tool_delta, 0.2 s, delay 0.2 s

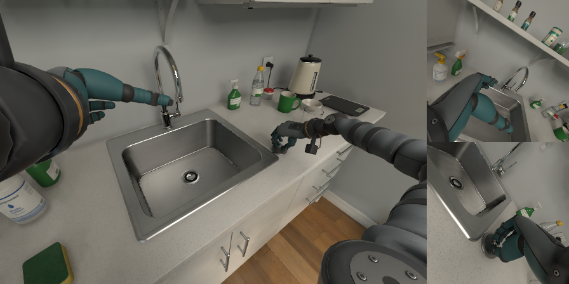R 264 436 531, 3 95 31, -78 -17 60, 14, tips 14 32 124, 21 61 125, 4 60 125, -12 55 122, -28 57 109. L -122 107 256, 43 42 79, 88 -3 -47, 96, tips 15 12 123, 21 -106 124, 4 -106 125, -13 -107 122, -28 -104 102. Camera 1371, 0 62 79, 100 0 0

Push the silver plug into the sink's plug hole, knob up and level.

R517545457499501498486t502508498i500495498m500496499r500501500l500501500 L500500500500500500500
